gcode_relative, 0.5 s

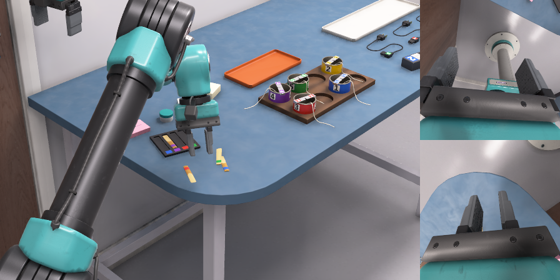R 633 -83 91, -27 -31 -91, -66 75 -7, 28. L 620 307 302, 0 0 -100, 0 -100 0, 94. Camera -454 -813 943, 71 46 -53, 55 -84 1

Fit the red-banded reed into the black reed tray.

T1 G91 G1 X6.9 Y30.9 Z-48.5 A-1.1 B5.8 C6.8 S28.4
T2 G91 G1 X0.0 Y0.1 Z0.0
